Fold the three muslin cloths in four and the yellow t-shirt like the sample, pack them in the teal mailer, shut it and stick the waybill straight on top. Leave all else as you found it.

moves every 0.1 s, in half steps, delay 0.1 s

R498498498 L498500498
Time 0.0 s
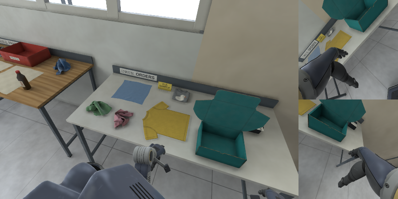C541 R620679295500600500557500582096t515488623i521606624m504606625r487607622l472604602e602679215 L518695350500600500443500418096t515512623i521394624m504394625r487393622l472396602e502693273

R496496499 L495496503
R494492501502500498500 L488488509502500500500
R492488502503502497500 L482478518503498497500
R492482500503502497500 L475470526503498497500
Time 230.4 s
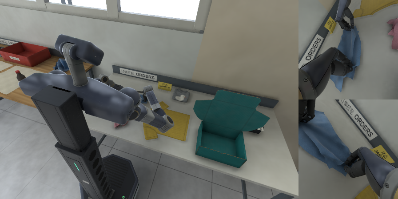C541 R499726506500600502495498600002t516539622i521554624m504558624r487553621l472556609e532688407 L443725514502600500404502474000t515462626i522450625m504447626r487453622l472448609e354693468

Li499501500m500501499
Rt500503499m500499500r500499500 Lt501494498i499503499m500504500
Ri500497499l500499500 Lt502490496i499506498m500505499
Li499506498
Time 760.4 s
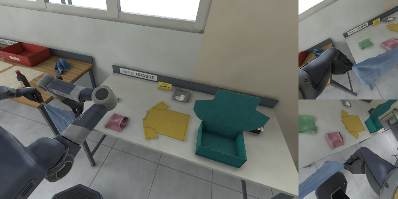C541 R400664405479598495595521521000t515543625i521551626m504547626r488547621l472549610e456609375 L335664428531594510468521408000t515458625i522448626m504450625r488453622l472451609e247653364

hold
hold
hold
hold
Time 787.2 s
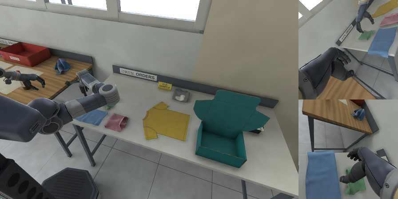C541 R383689476504600492446509584075t515502625i521591626m504592626r488592621l472594608e453628404 L303676478520597513420524445027t515475624i521432625m504432626r488431622l472430609e220663409

R483500496495492495500
R476500495494490493500
R472502496492486490500
R468504495490484490500
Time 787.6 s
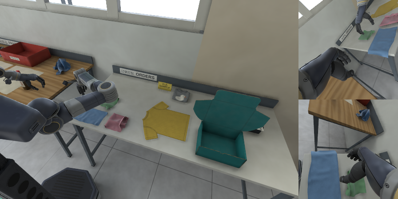C541 R378689475511599487440516578075t515502625i521591626m504592626r488592621l472594608e449627411 L303676478520597513420524445027t515475624i521432625m504432626r488431622l472430609e220663409

R466506495490484490500
R468506495491484488500
R468508495491484488500e463490537
R470510494492484490500
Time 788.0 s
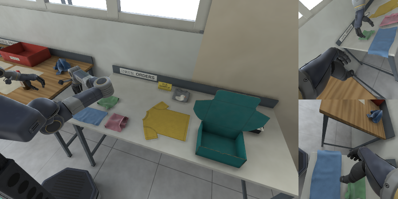C541 R372691474521596482432528568075t515502625i521591626m504592626r488592621l472594608e441625419 L303676478520597513420524445027t515475624i521432625m504432626r488431622l472430609e220663409

R471510496492484490500
R472512496490484490500
R472514496490484490500
R472514496492484490500
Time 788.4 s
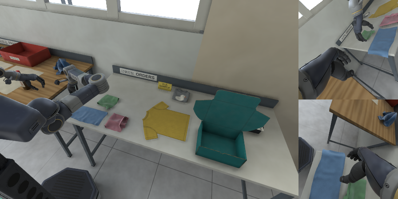C541 R366693473530593478428537559075t515502625i521591626m504592626r488592621l472594608e435626425 L303676478520597513420524445027t515475624i521432625m504432626r488431622l472430609e220663409

R472512496492484490500
R475514497492484490500
R477516497491486488500
R477516497491486488500e450502525
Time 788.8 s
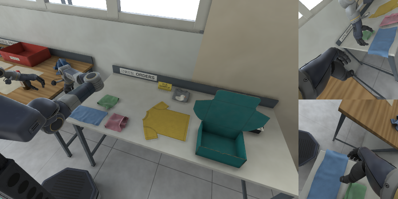C541 R361696473540588476425547547075t515502625i521591626m504592626r488592621l472594608e426628431 L303676478520597513420524445027t515475624i521432625m504432626r488431622l472430609e220663409

R475516497493488485500
R475518497492488483500
R475522497492490483500
R475524499494490483500
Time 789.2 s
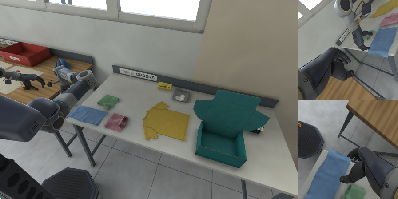C541 R355701473554580474428560535075t515502625i521591626m504592626r488592621l472594608e411629438 L303676478520597513420524445027t515475624i521432625m504432626r488431622l472430609e220663409

R477526499494490483500
R477528497494488483500
R479530496494488483500
R483532498494490483500
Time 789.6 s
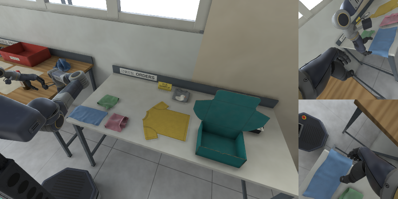C541 R350706473565572475433569527075t515502625i521591626m504592626r488592621l472594608e401632440 L303676478520597513420524445027t515475624i521432625m504432626r488431622l472430609e220663409

R487534499494490483500
R489536498492490483500e441522501
R493536497495492489500
R498538498499496494500
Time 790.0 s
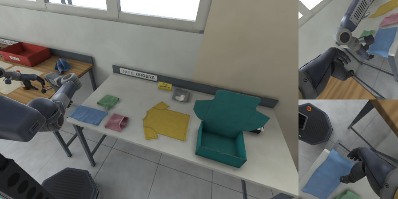C541 R348715473576561477441579518075t515502625i521591626m504592626r488592621l472594608e385638441 L303676478520597513420524445027t515475624i521432625m504432626r488431622l472430609e220663409

R502544498500498498500
R503546497
R507546496
R511544494
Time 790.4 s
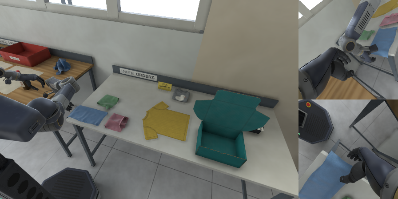C541 R348723473577560477442580517075t515502625i521591626m504592626r488592621l472594608e383643441 L303676478520597513420524445027t515475624i521432625m504432626r488431622l472430609e220663409

R522532489
R532520487e525502503
R536510486e533490501
R534502486
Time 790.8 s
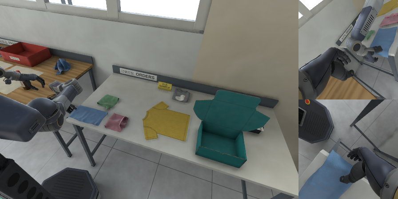C541 R353730471577560477442580517075t515502625i521591626m504592626r488592621l472594608e386647441 L303676478520597513420524445027t515475624i521432625m504432626r488431622l472430609e220663409

R528498490
R521498491
R511498495
hold
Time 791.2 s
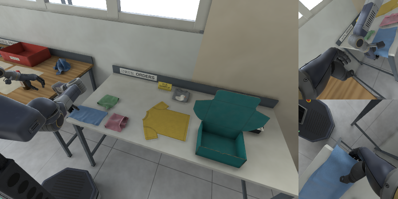C541 R358730470576560478442580517075t515502625i521591626m504592626r488592621l472594608e393645441 L303676478520597513420524445027t515475624i521432625m504432626r488431622l472430609e220663408

hold
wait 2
R502496498
R502492498
R500488498
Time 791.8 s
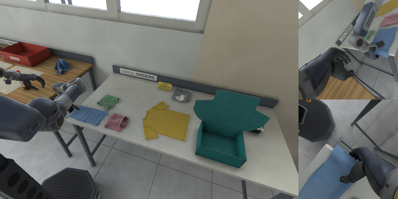C541 R358729470576560477442580517075t515502625i521591626m504592626r488592621l472594608e393645441 L303676478520597513420524445027t515475624i521432625m504432626r488431622l472430609e220663408

R500484498
R500480498
R498478498
R498478498
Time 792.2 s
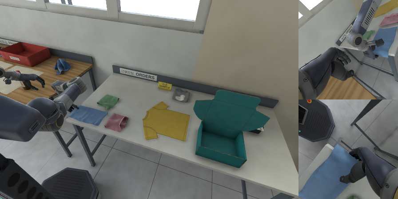C541 R358726470576560477442580517075t515502625i521591626m504592626r488592621l472594608e394643441 L303676478520597513420524445027t515475624i521432625m504432626r488431622l472430609e220663408

R498478498
R500478500
R500478500
R500478498
